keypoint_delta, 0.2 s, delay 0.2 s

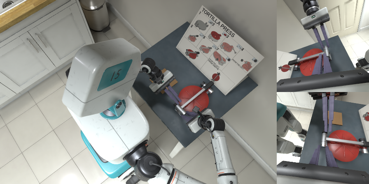R 205 1181 338, -32 85 42, 79 0 61, 22. L 163 1150 409, 61 62 -50, -76 26 -60, 6. Base. Camera 1241, -4 93 37, 100 4 0

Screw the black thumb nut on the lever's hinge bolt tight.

R500500500517500514483500487 L463507470497501498504499504
